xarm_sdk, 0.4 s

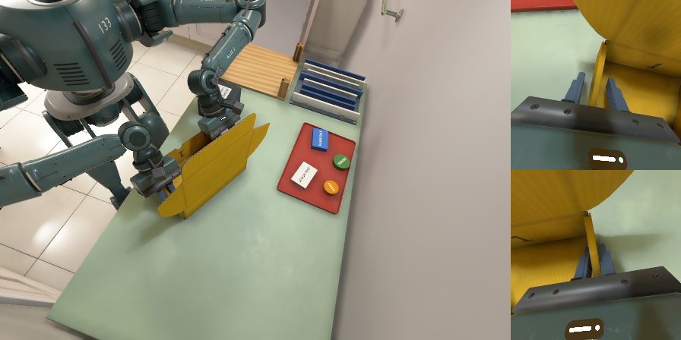R 514 -76 891, 57 -7 -82, 3 -99 10, 15. L 495 155 916, 54 1 -84, 2 -100 0, 40. Base. Camera 804 -179 1554, -28 44 -85, 72 68 12
right.set_servo_cartesian([514.2, -76.0, 890.8, 172.8, -34.7, 5.7])
right.set_gripper_position(113)
left.set_servo_cartesian([494.8, 155.0, 915.6, -179.8, -32.9, 0.9])
left.set_gripper_position(307)
base.move(0.0, 0.0, 0.0)

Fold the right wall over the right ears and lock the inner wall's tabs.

right.set_servo_cartesian([514.8, -77.6, 870.9, 170.8, -33.4, 6.4])
right.set_gripper_position(98)
left.set_servo_cartesian([492.9, 155.1, 926.6, -179.7, -32.8, 1.0])
base.move(0.0, -0.1, 0.0)
